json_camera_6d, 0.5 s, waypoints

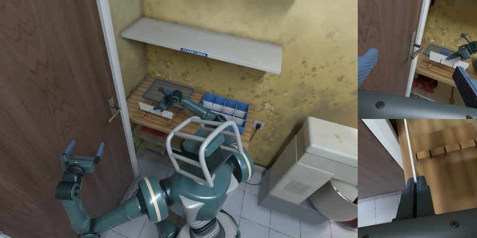R -154 -71 1346, -67 29 68, 37 -66 65, 2. L -384 108 864, 2 -68 74, 99 9 6, 110. Base. Camera 1066, 5 -68 -73
{"right": {"position": [-0.154, -0.071, 1.346], "rotation": [-0.642, -0.688, -0.338, 0.368, -0.663, 0.651], "gripper": 0.002}, "left": {"position": [-0.384, 0.108, 0.864], "rotation": [0.102, -0.731, -0.675, 0.995, 0.086, 0.057], "gripper": 0.110}, "base": [0.000, 0.000, 0.000]}

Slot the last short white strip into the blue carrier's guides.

{"right": {"position": [-0.074, -0.108, 1.341], "rotation": [-0.528, -0.824, -0.204, 0.631, -0.542, 0.556], "gripper": 0.000}, "left": {"position": [-0.384, 0.108, 0.864], "rotation": [0.102, -0.731, -0.675, 0.995, 0.086, 0.057], "gripper": 0.110}, "base": [0.000, 0.000, 0.000]}
